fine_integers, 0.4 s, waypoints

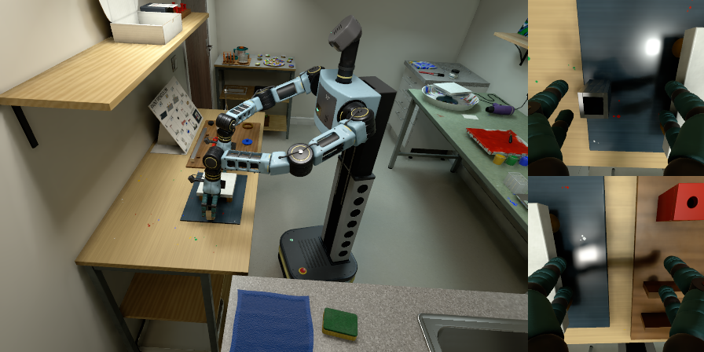R 566 -47 58, 10 -4 -99, -26 -97 2, 100, tips 19 -59 131, 19 57 131, -19 58 131, -19 -59 131. L 639 226 57, 11 0 -99, -25 -97 -3, 100, tips 19 59 131, 19 -57 131, -19 -58 131, -19 59 131. Base. Camera 648 1140 886, -19 -77 -60, -98 21 4
56579,-4697,5754,30803,-3989,1676,10030,1858,-5901,13118,1857,5749,13097,-1857,5777,13119,-1857,-5916,13082,63868,22642,5730,-30992,4009,-1689,10002,1858,5883,13123,1857,-5739,13109,-1857,-5755,13105,-1857,5868,13092,0,0,0

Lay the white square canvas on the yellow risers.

56403,-5121,5899,30870,-3951,1670,10710,1858,-6506,12901,1857,5757,13115,-1857,5806,13085,-1857,-6591,12815,64079,23058,5818,-31043,4078,-1698,10712,1858,6533,12831,1857,-5776,13100,-1857,-5776,13100,-1857,6634,12847,2,11,-1
